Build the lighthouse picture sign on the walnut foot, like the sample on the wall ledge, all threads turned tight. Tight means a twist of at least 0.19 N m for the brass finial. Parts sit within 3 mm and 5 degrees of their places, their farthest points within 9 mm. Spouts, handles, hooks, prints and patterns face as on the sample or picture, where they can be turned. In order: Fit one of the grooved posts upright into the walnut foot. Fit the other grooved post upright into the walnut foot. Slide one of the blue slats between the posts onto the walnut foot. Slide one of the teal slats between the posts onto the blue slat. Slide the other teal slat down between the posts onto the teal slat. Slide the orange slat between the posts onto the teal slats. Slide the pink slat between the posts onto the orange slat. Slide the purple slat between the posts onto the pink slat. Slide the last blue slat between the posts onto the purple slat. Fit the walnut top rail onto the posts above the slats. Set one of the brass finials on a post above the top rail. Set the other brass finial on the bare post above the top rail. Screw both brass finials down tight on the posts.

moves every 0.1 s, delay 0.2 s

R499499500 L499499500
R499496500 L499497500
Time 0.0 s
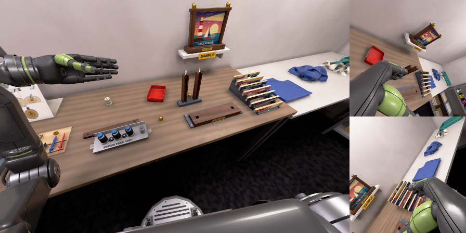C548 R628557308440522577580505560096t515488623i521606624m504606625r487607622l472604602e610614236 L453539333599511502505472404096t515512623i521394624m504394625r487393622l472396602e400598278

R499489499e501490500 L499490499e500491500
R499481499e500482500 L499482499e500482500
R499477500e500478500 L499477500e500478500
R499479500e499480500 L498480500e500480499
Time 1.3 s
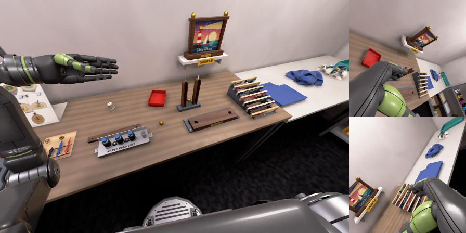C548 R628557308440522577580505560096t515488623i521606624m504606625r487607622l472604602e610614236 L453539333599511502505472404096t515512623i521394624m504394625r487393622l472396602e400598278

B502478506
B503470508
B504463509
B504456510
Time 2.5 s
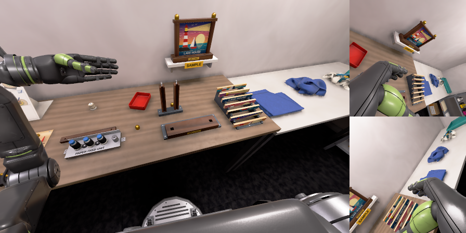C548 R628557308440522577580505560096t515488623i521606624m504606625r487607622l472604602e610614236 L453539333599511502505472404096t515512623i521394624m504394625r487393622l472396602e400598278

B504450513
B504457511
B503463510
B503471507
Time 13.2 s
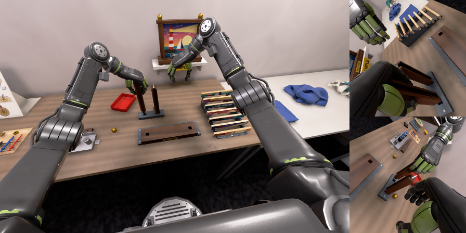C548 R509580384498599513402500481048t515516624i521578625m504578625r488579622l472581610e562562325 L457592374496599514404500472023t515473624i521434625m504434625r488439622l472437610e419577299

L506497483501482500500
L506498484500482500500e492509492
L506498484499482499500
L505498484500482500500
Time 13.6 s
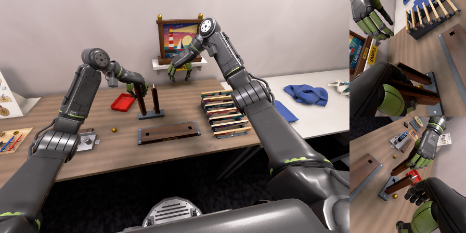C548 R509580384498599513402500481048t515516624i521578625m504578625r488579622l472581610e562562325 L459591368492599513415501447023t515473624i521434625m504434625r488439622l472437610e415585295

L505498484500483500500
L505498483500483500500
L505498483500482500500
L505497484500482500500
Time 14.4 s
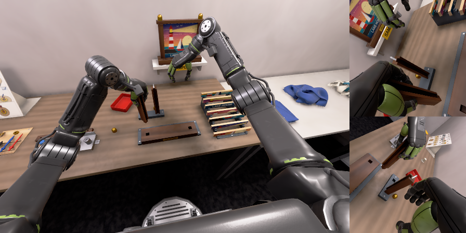C548 R509580385498599513402500481048t515516624i521578625m504578625r488579622l472581610e562562325 L463590354487599508456501410023t515473624i521434625m504434625r488439622l472437610e413590291

L505498484499482500500e500491505
L504498484500482501500e500486507
L504498484500483501500e499485507
L505499484500483500500e492472508
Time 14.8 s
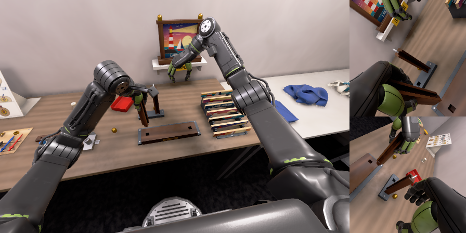C548 R509580385498599513402500481048t515516624i521578625m504578625r488579622l472581610e562562325 L465590347485599504483501402023t515473624i521434625m504434625r488439622l472437610e415589293

L505503485499484500500e487464507
L502508487499485500500e489467505
L501512491500490499500e492480501
L501514495e495490499
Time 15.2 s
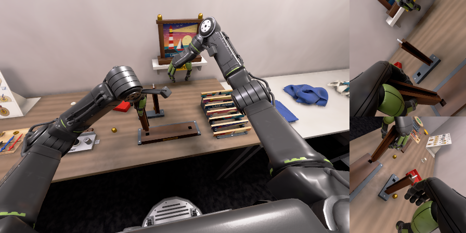C548 R509580385498599513402500481048t515516624i521578625m504578625r488579622l472581610e562562325 L467590341484599500508501400023t515473624i521434625m504434625r488439622l472437610e412578296

L500508498500499500500e497496499
L500502499
hold
hold
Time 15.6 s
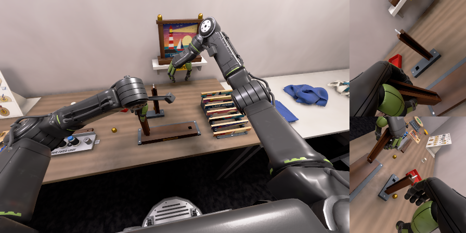C548 R509580385498599513402500481048t515516624i521578625m504578625r488579622l472581610e562562325 L467596339484599499517502402023t515473624i521434625m504434625r488439622l472437610e409572296

L499499500
L497499501500499500500e496495499
Le498493500
Lm501505498
L500499499501500500500
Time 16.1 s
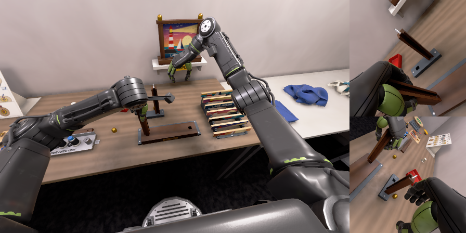C548 R509580385498599513402500481048t515516624i521578625m504578625r488579622l472581610e562562325 L467596339484599499518501402023t515473624i521434625m504434625r488439622l472437610e408571296

hold
hold
L500500498e499497500
L500503498e499495500
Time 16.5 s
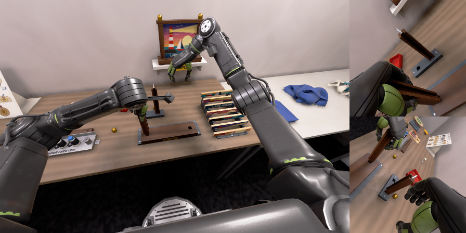C548 R509580385498599513402500481048t515516624i521578625m504578625r488579622l472581610e562562325 L467596339484599499519502402023t515473624i521435625m504434625r488439622l472437610e408571296

L500504499e496495499
L500504499e497496499
Le500498500
hold
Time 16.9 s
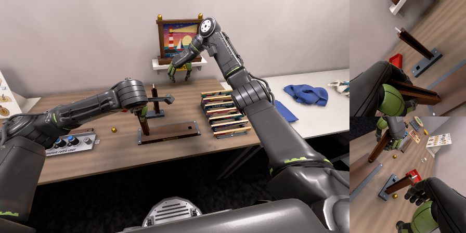C548 R509580385498599513402500481048t515516624i521578625m504578625r488579622l472581610e562562325 L467597339484599500519503402023t515473624i521435625m504434625r488439622l472437610e407569296

hold
hold
Lt502480494i500511496m500507497e498499499
L500503498t503474491i500515495m500509496e497496499
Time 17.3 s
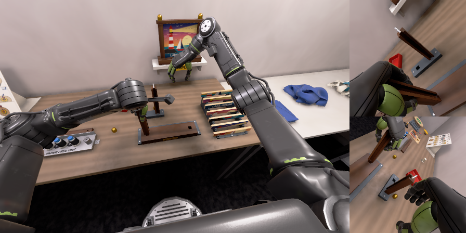C548 R509580385498599513402500481048t515516624i521578625m504578625r488579622l472581610e562562325 L467597340484599500519503402023t515473624i521435625m504434625r488439622l472437610e407568296

L500507498t503473490e497496499
L499511498i499515496m500509497r500501500l500501500e496499498
L498513498e498502498
L498515498i499516495
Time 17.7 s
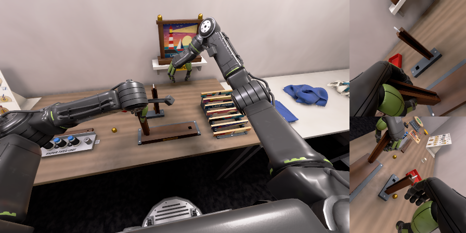C548 R509580385498599513402500481048t515516624i521578625m504578625r488579622l472581610e562562325 L467598340484599500518503402022t515472624i521435625m504435624r488439622l472437610e406566296

L499514498
Lt504473490m500508498
hold
hold
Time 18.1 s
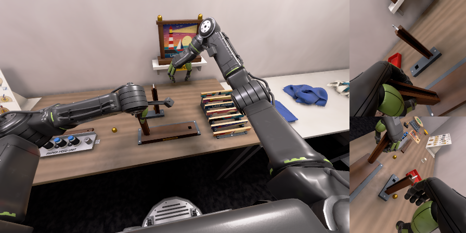C548 R509580385497599513402500481048t515516624i521578625m504578625r488579622l472581610e561562326 L466600340484599500519503402022t514472623i521435625m504434625r488440622l472438610e405566296

L499513498
L499516498
L499517498
L499517498
hold
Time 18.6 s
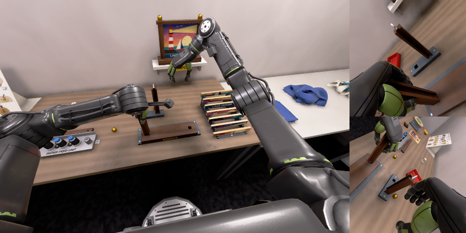C548 R509580385497599513402500481048t515516624i521578625m504578625r488579622l472581610e561562326 L466602340484599500519503402022t514472623i521435625m503434625r488440622l472438610e405567296

hold
L500508498
L501503498499500501500t503475492i500514496
L501500499e502495502
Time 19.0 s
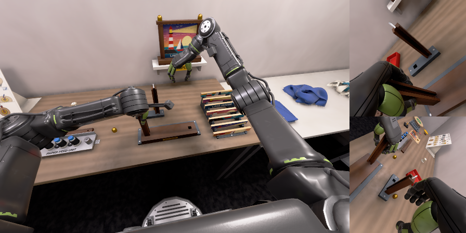C548 R509580385497599513402500481048t515516624i521578625m504578625r488579622l472581610e561562326 L466603340484599500519503402022t514472623i521435625m503434625r488440622l472438610e405568296

L501497499500500501500t503477493m501507498e501491502
L501496498i499513496
Lt503478493
hold
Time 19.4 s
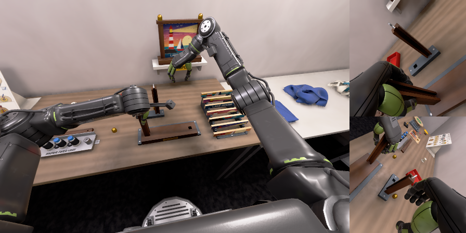C548 R509580385498599513402500481048t515516624i521578625m504578625r488579622l472581610e562562325 L467602340483598499519502402022t515472624i521435626m504434626r488440622l472438610e406565296

hold
R492499496 L501499499
R481499494 L501501499500500501500t502484495i500510497m500506498
R471499492 L500501498t501494499i500503499m500502499
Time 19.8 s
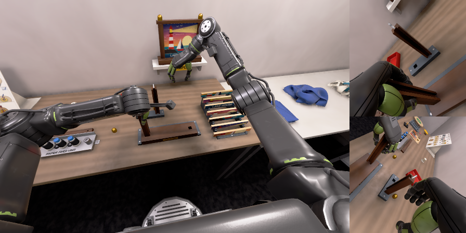C548 R508580384498599513402500481048t515516624i521578625m504578625r488579622l472581610e562562325 L467602339483598499519503402022t515472624i520434626m504434626r488440622l472438610e406565296

R464498491 Lt500501500i500499500m500499500r500499500l500499500
R458498490 Lt500503500i500497500m500497500r500496500l500496500
R457499489 L500499499t500505500i500495500m500495500r500494500l500494500
R460499489 L500491499t500510500i500490500m500490500r500486500l500488500e499488501
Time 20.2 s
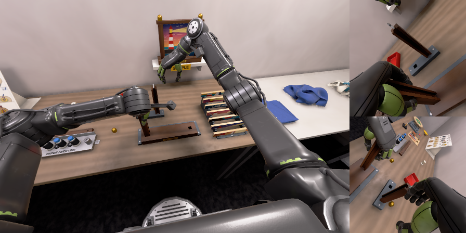C548 R495580382498599513402500481048t515516624i521578625m504578625r488579622l472581610e555562325 L467603339482598499518503402025t515473624i520433626m504433626r488440622l472438610e407565296

R466498491 L500480499t500508500i500493500m500493500l500489500e500473502
R476498493 L500467499t500504500m500497499r500491500l500491500
R485498494 L500458499500499500500t500504500i500497499m500497499r500494500l500492499e500453498
R493499496 L499453499i500498500e500442494
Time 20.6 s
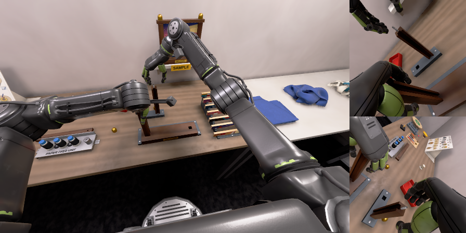C548 R478579378498599513402501481048t515516624i521578625m504578625r488579622l472581610e545560324 L467596339482598499518503402043t515482624i520424626m504424626r488426622l472425610e407559296

L495454498501500500500r500497500e495454489
R501500499 L480470494505504498500e476483479
L463489491509506497500e455504466
L452502488510508496500e447518455
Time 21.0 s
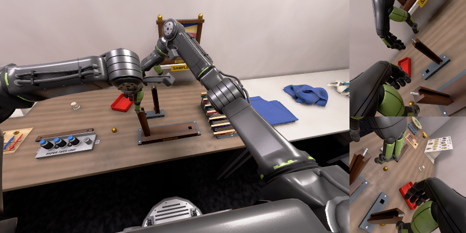C548 R475580377498599513402500481048t515516624i521578625m504578625r488579622l472581610e541560324 L465578339482598501518504402048t514485624i521422626m504421625r488421622l472419609e406539294

L451507488510508496500e447528448
L452508488511508496500e453529440
L453508489511507496500e459523431
L454508489511507496500
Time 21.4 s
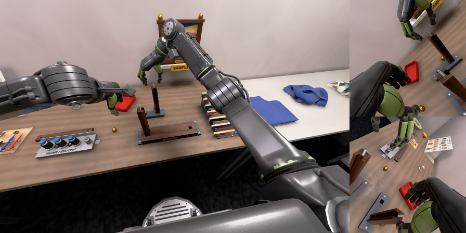C548 R475580377498599513402500481048t515516624i521578625m504578625r488579622l472581610e542559324 L445579335489598518507519402048t514485624i520422626m504421625r488421622l472419609e385545275

L454508489510507496500
L457507490510507496500
L463507491509506496500
L472504493507504497500
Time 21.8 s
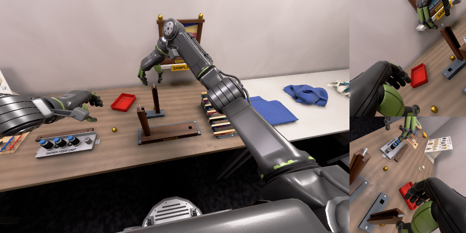C548 R476579377498599513402500481048t515516624i521578625m504578625r488579622l472581610e542559324 L425583331497594535498534406048t514485624i520422626m504421625r488421622l472419609e371554243

L482502496504503498500
L492500498502501499500
L499499499501500500500
L502499499
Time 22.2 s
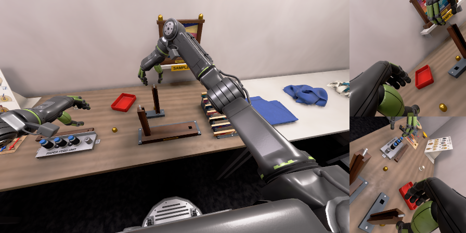C548 R476580378498599513402500481048t515516624i521578625m504578625r488579622l472581610e542559325 L414585330503590543494543410048t514485624i520422626m504421625r488421622l472419609e370556223

hold
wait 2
L502499500
R502499499 L503499500
hold
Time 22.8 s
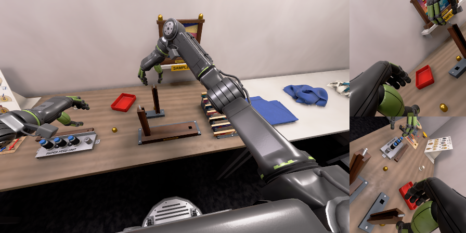C548 R476580378498599513402500481048t515516624i521578625m504578625r488579622l472581610e542559324 L414585329503590543494543410048t514485624i520422626m504421625r488421622l472419609e370556222

hold
L501498499
hold
R502503499t501502500i500499500r500496500l500496500
R502512500t501507500i500496500m500498500
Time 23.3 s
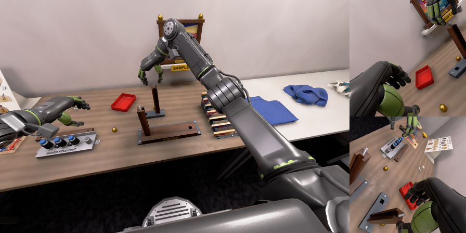C548 R476580378498599513402500481048t515516624i521578625m504578625r488579622l472581610e542559324 L414585330503590543494543410048t514485624i520422626m504421625r488421622l472419609e370556223

R502520501t500502500i500499500m500499500
R502524502t500506500i500496500m500498500
R501525502t500501500i500498500
R501525502t500506499i500495499m500498499
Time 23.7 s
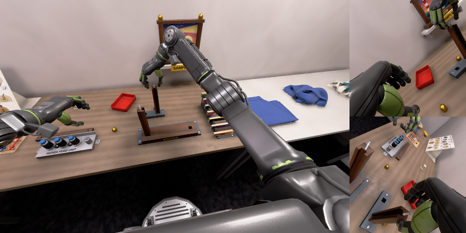C548 R476586378498599513402500481042t515520624i521576626m504577625r488575622l472577610e542563324 L414585330503590543494543410048t514485624i520422626m504421625r488421622l472419609e370556223

R501526501t500498500i500500499m500498500
R501526502i500501500
R502522502t500502501i500497501m500496501r500495500l500497500
R501518501t500503501i500497501m500496501
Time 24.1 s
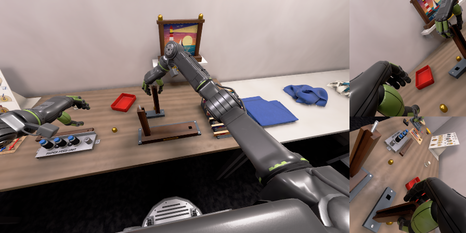C548 R476598380498599513402500481037t515522624i521573625m504575625r488575622l472577610e543569324 L414585330503590543494543410048t514485624i520422626m504421625r488421622l472419609e370556223

R501511500i500495500m500495500r500495500l500497500
R501504499t500504500i500494500m500494500r500495500l500496500
Rt500505500i500494500m500494500r500495500
Rt500505500i500494500m500495500r500495500l500496500
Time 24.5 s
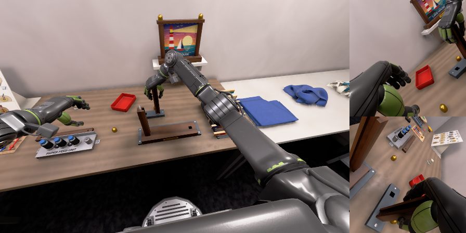C548 R476605380498599513402500481031t515524625i521569626m504570626r488570622l472574610e542573323 L414585330503590543494543410048t514485624i520422626m504421625r488421622l472419609e370556222

Rt500501500i500498500m500499500r500494500l500494500
Rt500506498i500496499m500499499r500495500l500491500
Rt501512497i500494498m500497499r500496500
R502498499t501516495i500492497m500496498
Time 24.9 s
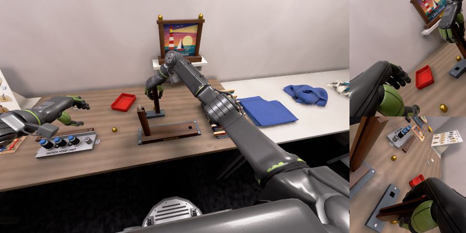C548 R476605380498599513402500481026t515525625i521566626m504566626r488563622l472568610e542573323 L414585330503590543494543410048t514485624i520422626m504421625r488421622l472419609e370556223

R502495499t501515496
R501490498t501515496i499491497m500495498r500499500l500499500
R501485498
R501481499
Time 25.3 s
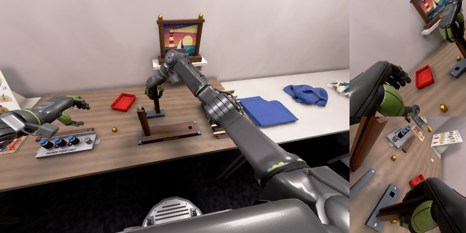C548 R476604380498599513402500481023t515528624i521566625m504566625r488560622l472562610e542573323 L414585330503590543494543410048t514485624i520422626m504421625r488421622l472419609e370556222

R501480499
R501483498
R501489498
hold
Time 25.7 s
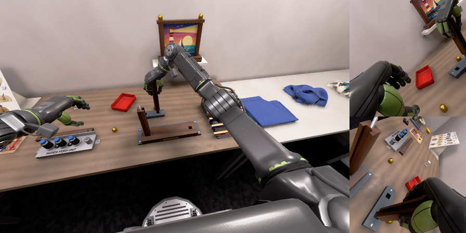C548 R476597380498599513402500481023t515528624i521566625m504566625r488559622l472561610e542569323 L414585330503590543494543410048t514485624i520422626m504421625r488421622l472419609e370556222

R502498499
hold
hold
R505493496500503500500e508500501
R508489494500507500500e517504501
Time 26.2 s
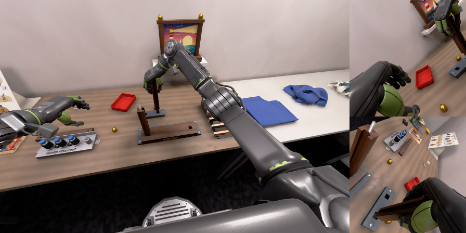C548 R476595380498599513402500481023t515528624i521566625m504566625r488559622l472561610e542567324 L414585330503590543494543410048t514485624i520422626m504421625r488421622l472419609e370556222

R513492491500511501500
R518496488500515500500
R520497486500518500500
R519498486500518500500
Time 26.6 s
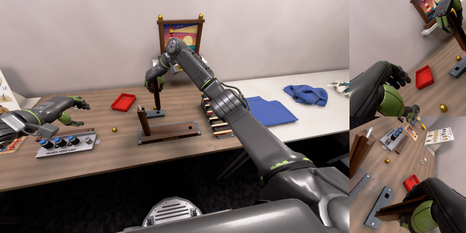C548 R479593378499599514400500491023t515528624i521566625m504566625r488559622l472561610e549570324 L414585330503590543494543410048t514485624i520422626m504421625r488421622l472419609e370556222

R519498486500518500500
R519497487500518500500
R520497487500518500500
R520498486500519500500
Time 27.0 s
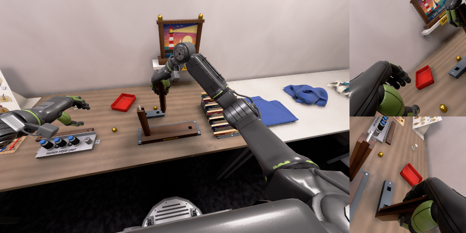C548 R487592373503599514402501518023t515528624i521566625m504566625r488559622l472561610e561578323 L414585330503590543494543410048t514485624i520422626m504421625r488421622l472419609e369556222

R520498486500519500500
R520498487500518500500
R519498487500518500500
R519497487500518500500
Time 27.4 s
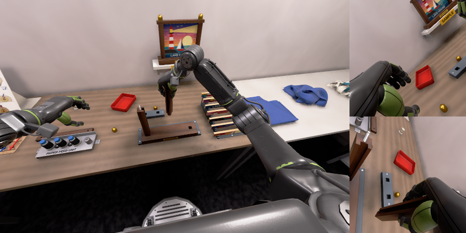C548 R496592367507599513411501545023t515528624i521566625m504566625r488559622l472561610e570582320 L414585330503590543494543410048t514485624i520422626m504421625r488421622l472419609e369556223

R520497487499518500500
R520498487499518500500
R519498487500518499500
R519498486500518499500
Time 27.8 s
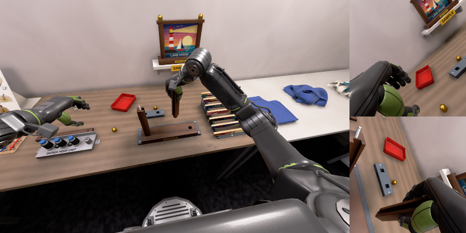C548 R504591362510599510427501568023t515528624i521566625m504566625r488559622l472561610e576585318 L414585330503590543494543410048t514485624i520422626m504421625r488421622l472419609e369556223

R520498486500518500500e509498498
R520498487500518500500e515490499
R520497487500518500500e517482500
R519498487500518500500e517480500
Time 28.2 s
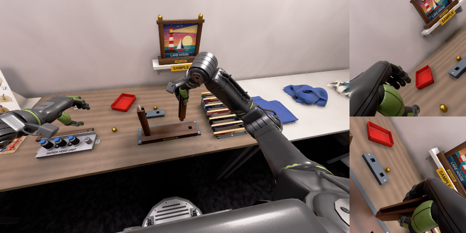C548 R512591356513599507448501585023t515528624i521566625m504566625r488559622l472561610e580585317 L414585330503590543494543410048t514485624i520422626m504421625r488421622l472419609e369556223

R518503488500516500500e515484499
R515508490499514500500e512489498
R509512494499509500500e509492498
R505514497t500514496e509494497
